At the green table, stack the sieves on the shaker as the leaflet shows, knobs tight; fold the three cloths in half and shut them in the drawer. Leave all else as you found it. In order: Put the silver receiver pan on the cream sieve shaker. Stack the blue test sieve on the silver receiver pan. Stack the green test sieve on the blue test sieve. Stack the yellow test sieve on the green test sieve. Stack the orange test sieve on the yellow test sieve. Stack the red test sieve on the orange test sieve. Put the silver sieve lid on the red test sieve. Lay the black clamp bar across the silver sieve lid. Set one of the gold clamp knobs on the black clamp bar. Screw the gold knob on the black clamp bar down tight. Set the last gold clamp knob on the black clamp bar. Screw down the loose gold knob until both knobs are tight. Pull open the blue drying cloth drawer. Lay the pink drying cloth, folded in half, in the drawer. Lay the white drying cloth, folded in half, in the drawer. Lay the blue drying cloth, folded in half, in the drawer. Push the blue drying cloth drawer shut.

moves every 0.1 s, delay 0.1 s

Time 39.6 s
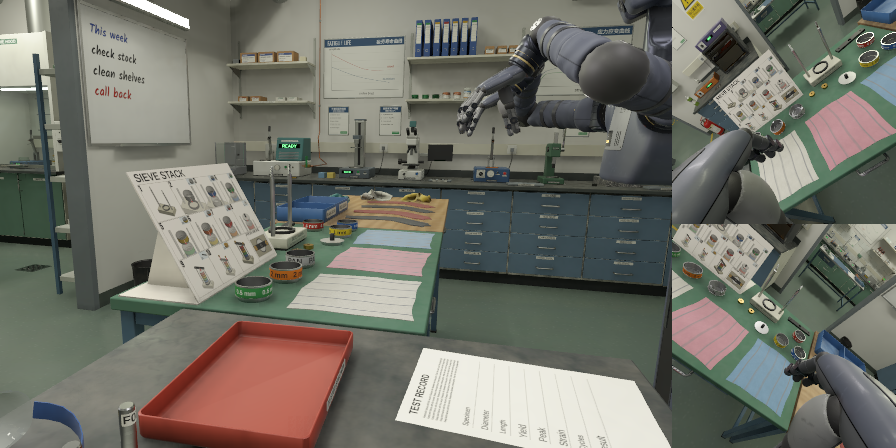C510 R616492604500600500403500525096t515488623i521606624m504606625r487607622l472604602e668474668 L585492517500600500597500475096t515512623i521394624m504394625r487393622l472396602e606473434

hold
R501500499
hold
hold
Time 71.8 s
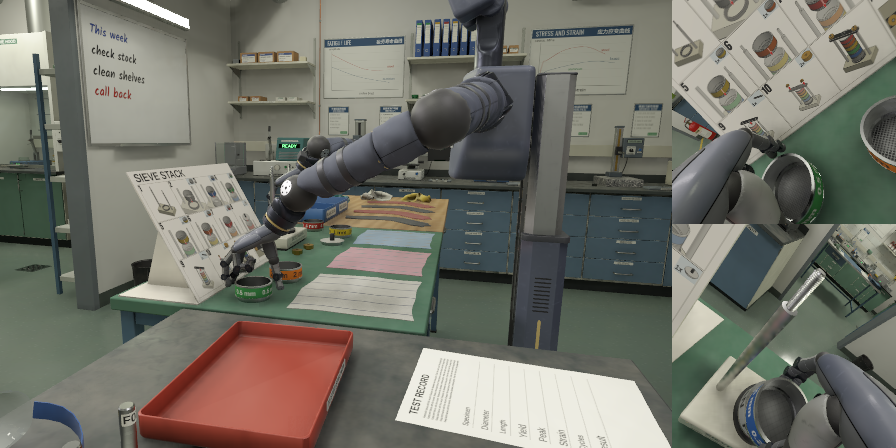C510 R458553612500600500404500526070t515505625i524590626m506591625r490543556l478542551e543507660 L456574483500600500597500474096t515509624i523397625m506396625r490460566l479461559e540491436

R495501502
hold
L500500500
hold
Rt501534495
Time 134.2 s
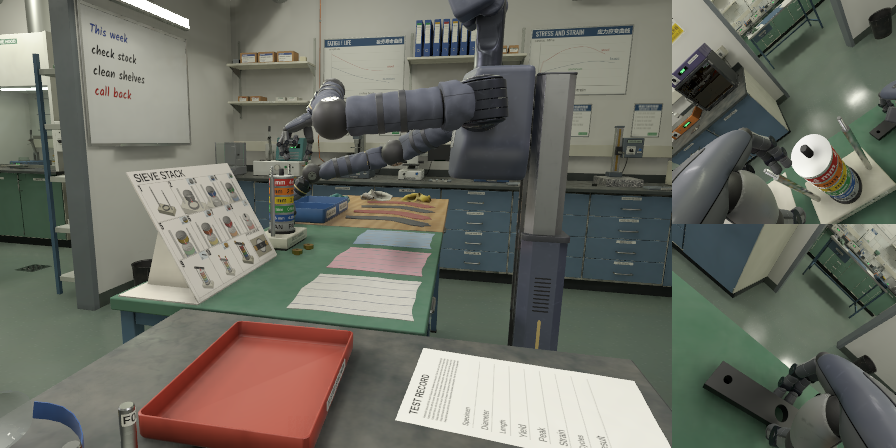C510 R451578675500600500402500519026t515525624i524566625m506566625r490543556l478542551e553510670 L470512601495600502596506474045t515483625i524423626m506423625r490459566l479461559e496487515

R500481499t502523494i498490497 L517513478498500496500
R501478500t502522494 L508522479
R501475499m499489496 L501529480
R502473499t501521494i499490497m499490496 L497533482
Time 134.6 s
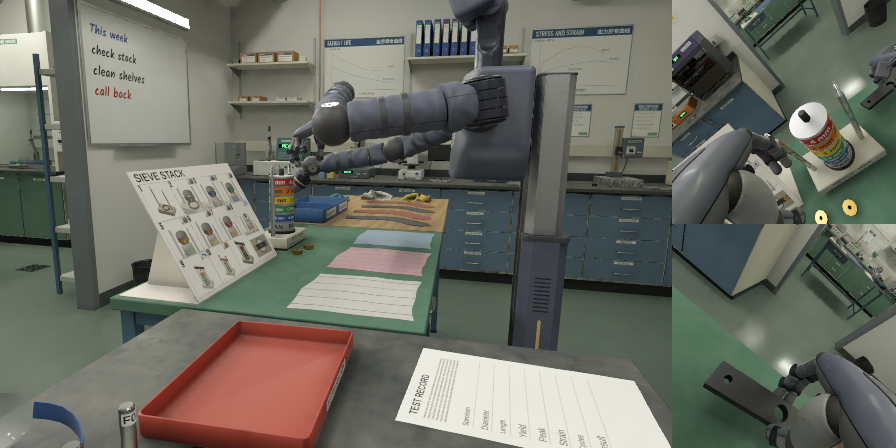C510 R451570675500600500402500519026t515525625i523566625m507566625r490543556l478542551e554507673 L478517591500600500597500474045t515483625i524423626m506423625r490459566l479461559e497492506

R504471498500501500500 L495534482
R506470497 L494534482e506513478
R507469496500501500500 L494534483
R507469496 L494535485
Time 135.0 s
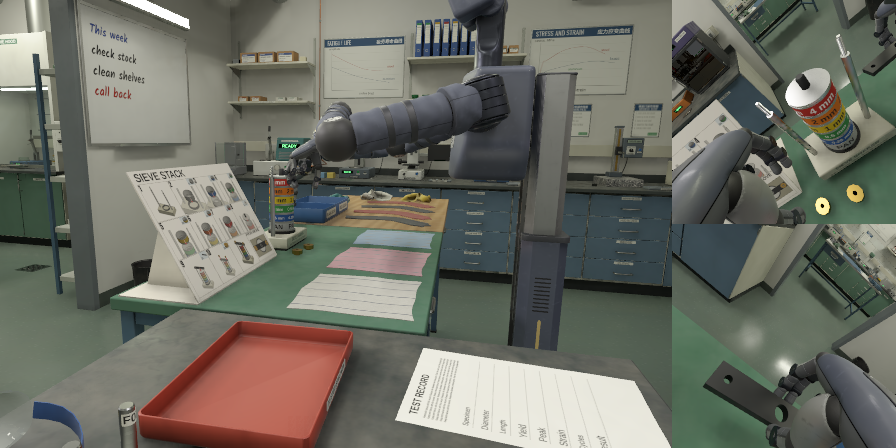C510 R453557674500600500402499520027t514525625i523566625m506566625r490543556l478542551e556502678 L476533583500600500596500474045t515483625i524423626m506423625r490459566l479461559e499499496

R507470495499502500500 L494536488
R507470496 L494537491
R506470496500501499500 L495537496
R507470496500501499500 L496536499e506513499
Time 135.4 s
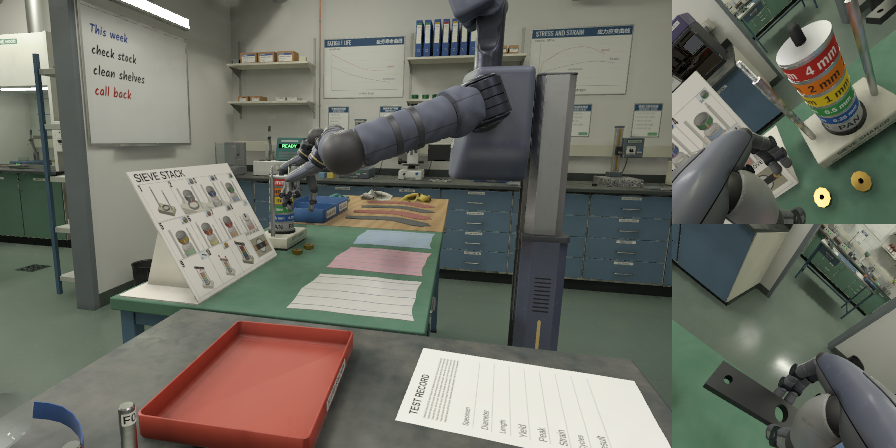C510 R456544672499600500403499523026t514525625i523566625m506566625r490543556l478542551e559496682 L473549577500600500596500474045t515483625i524423626m506423625r490459566l479461559e503507490

R507469496500501500500 L497531501e504510501
R507470497500502500500 L498524501
R507470496 L499517500
R507469495500501500500 L499511500
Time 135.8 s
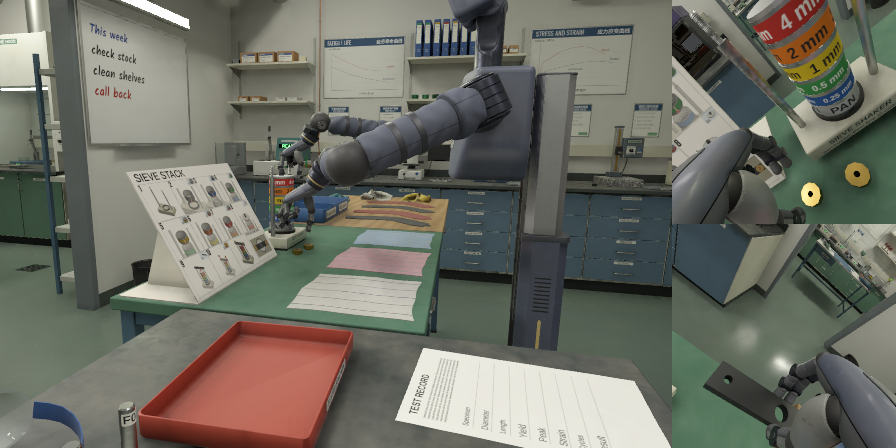C510 R459530671500600500403500525026t514525625i523566625m506566625r490543556l478542551e561491684 L472563577500600500596500474045t515483625i524423626m506423625r490459566l479461559e505512490

R507470495500502500500 L500506500
R507470496
R506473493500501499500
R504477489500501499500 L500499500
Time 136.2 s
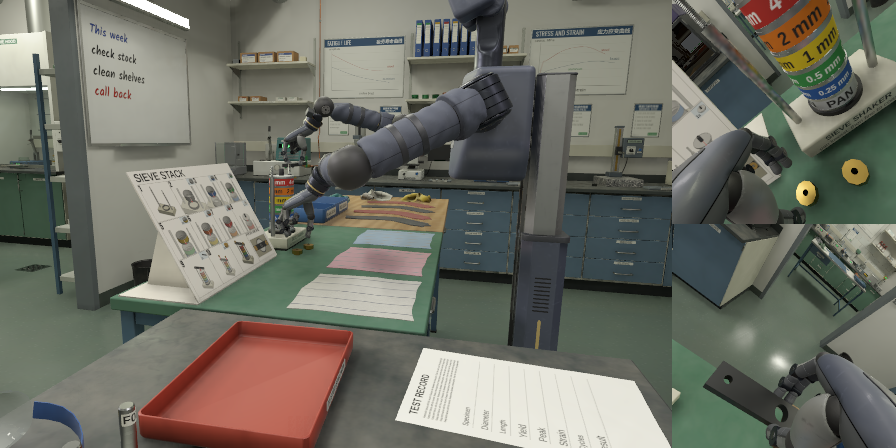C510 R462517669499600500404499527026t514525625i523566625m506566625r490543556l478542551e561486685 L471566577500600500596500474045t515483625i524423626m506423625r490459566l479461559e506513490

R501483483500501500500
R500489479
R498494475
R496497471
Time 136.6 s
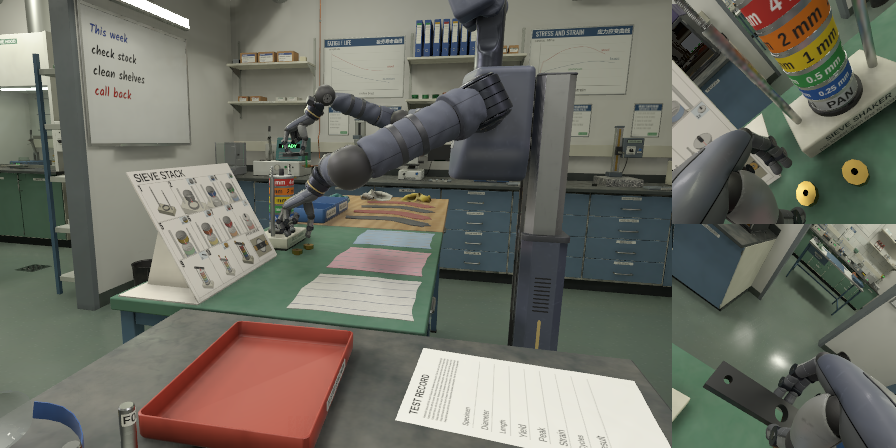C510 R463509662500600500404500528026t514525625i523566625m506566625r490543556l478542551e559482684 L471566577500600500596500474045t515483625i524423626m506423625r490459566l479461559e505513490

R496499469
R495500469
R495500469
R496499469
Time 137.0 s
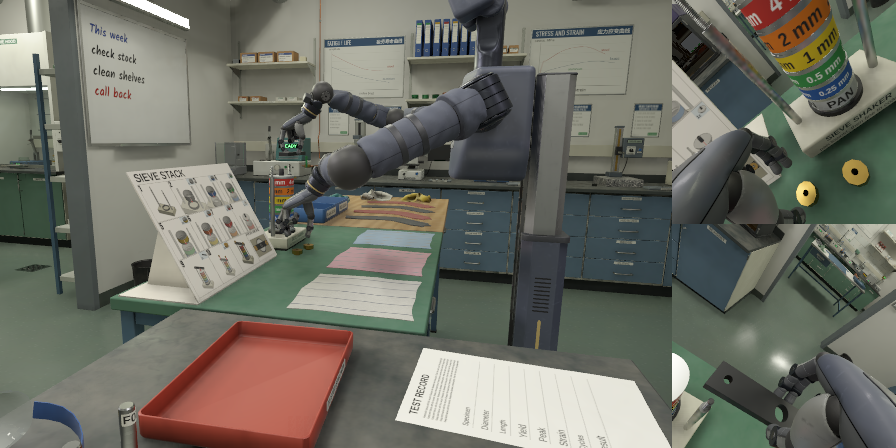C510 R461509649500600500404500528026t514525625i523566625m506566625r490543556l478542551e553482679 L471566577500600500596500474045t515483625i524423626m506423625r490459566l479461559e505513490

R496499469
R496499470
R495500470
R495500469
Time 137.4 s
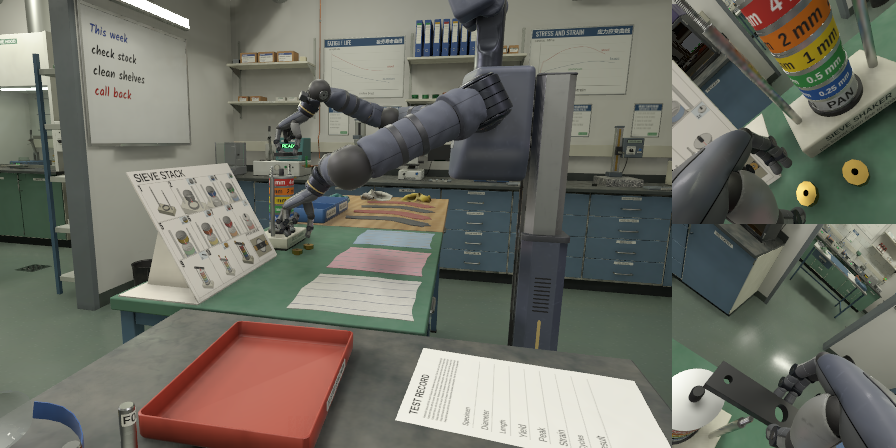C510 R459508635500600500404500528026t514525625i523566625m506566625r490543556l478542551e546481673 L471566577500600500596500474045t515483625i524423626m506423625r490459566l479461559e505513490

R496500469e486503482
R496499470
R497500473
R497501477
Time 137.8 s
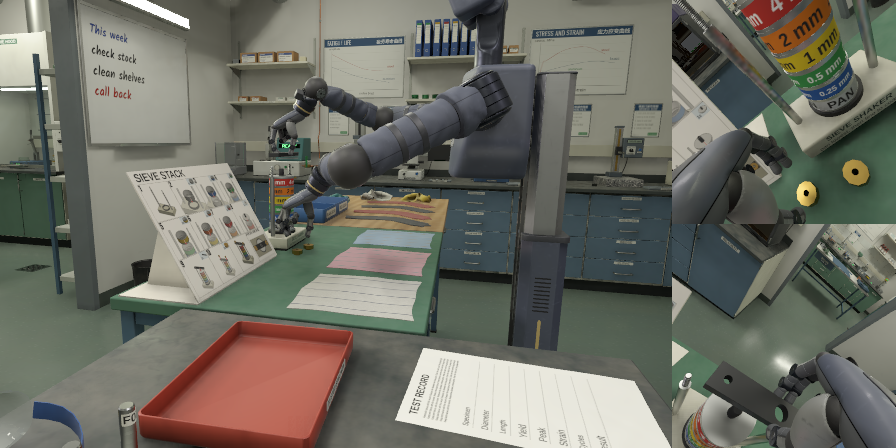C510 R456509621500600500404500528026t514525625i523566625m506566625r490543556l478542551e540481665 L471566577500600500596500474045t515483625i524423626m506423625r490459566l479461559e506513490

R498503483
R499507490
R500510496
R500510499
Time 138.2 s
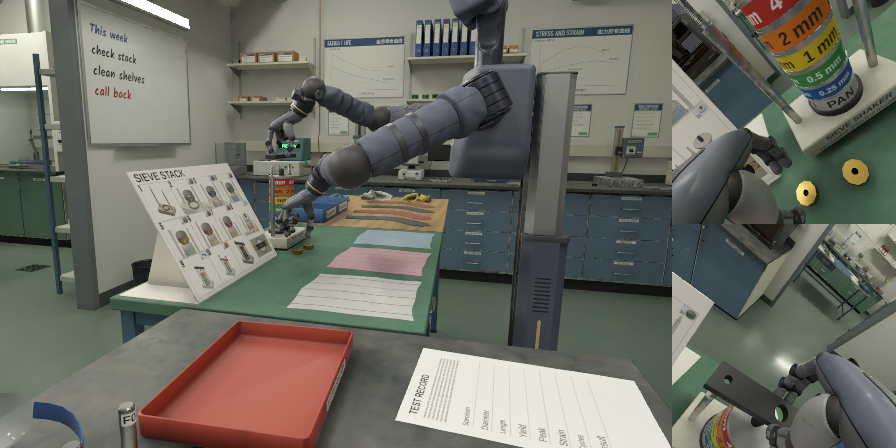C510 R455510613500600500404500528026t514525625i523566625m506566625r490543556l478542551e537481660 L471566577500600500596500474045t515483625i524423626m506423625r490459566l479461559e506513490

R500507500
R500505500
hold
hold
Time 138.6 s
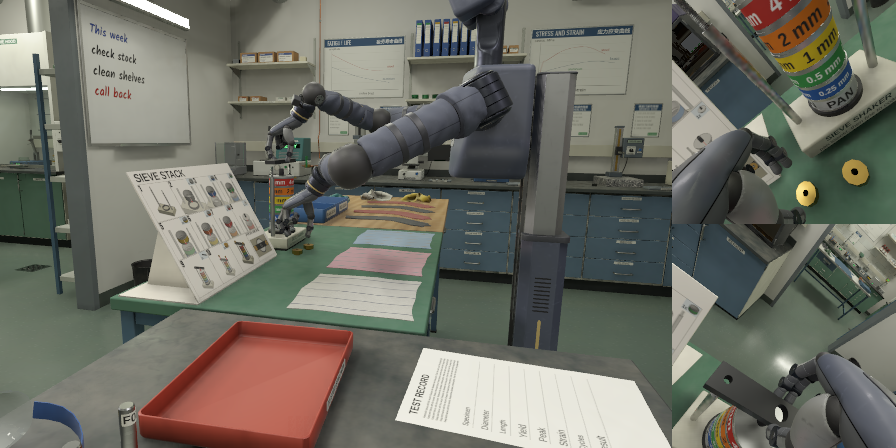C510 R455514613500600500404500528026t514525625i523566625m506566625r490543556l478542551e537483660 L471566577500600500596500474045t515483625i524423626m506423625r490459566l479461559e506513490

Rt503522494i499489497m500489496
hold
R500500500
R500501500
